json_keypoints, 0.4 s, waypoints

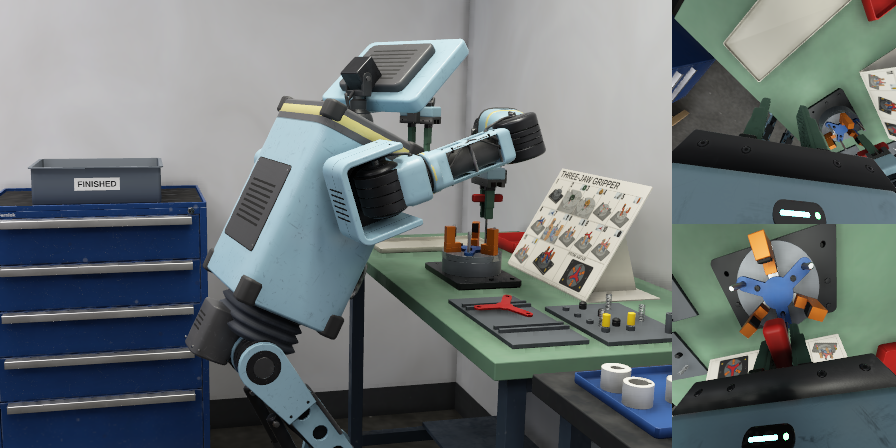R 488 39 166, 0 0 -100, 16 99 0, 17. L 455 359 306, 0 0 -100, 49 -87 0, 38. Base. Camera -628 -1768 487, 36 92 -17, 93 -36 1
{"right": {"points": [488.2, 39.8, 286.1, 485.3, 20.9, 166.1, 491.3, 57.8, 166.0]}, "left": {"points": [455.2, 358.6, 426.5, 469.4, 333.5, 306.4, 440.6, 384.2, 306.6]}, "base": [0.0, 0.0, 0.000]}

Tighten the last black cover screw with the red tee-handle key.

{"right": {"points": [489.8, 38.9, 285.0, 477.4, 32.6, 165.0, 502.3, 44.6, 165.0]}, "left": {"points": [455.5, 358.8, 426.4, 469.7, 333.7, 306.4, 440.9, 384.4, 306.5]}, "base": [-0.1, 0.1, 0.000]}
